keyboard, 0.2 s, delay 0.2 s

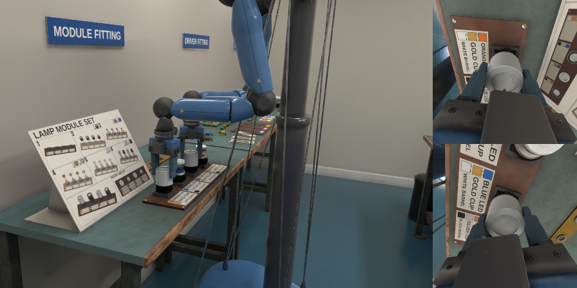R -85 425 1425, 0 100 0, -98 0 -18, 59. L -162 424 1203, 0 100 0, -90 0 43, 59. Base. Camera 1314, 1 25 97, 100 -4 0

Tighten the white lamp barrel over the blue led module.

R> e2 x12 L> e2 x12
